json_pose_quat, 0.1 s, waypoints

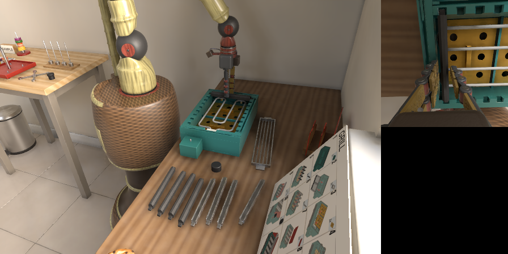R 390 -169 892, 1 0 -100, -68 -73 -1, 23. Base. Camera -136 -1169 1458, 27 79 -55, 93 -36 -6
{"arm": {"position": [0.390, -0.169, 0.892], "rotation": [0.002, -0.930, 0.368, -0.002], "gripper": 0.023}, "base": [0.000, 0.000, 0.000]}

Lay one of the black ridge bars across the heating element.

{"arm": {"position": [0.386, -0.173, 0.912], "rotation": [-0.002, -0.930, 0.368, -0.001], "gripper": 0.026}}
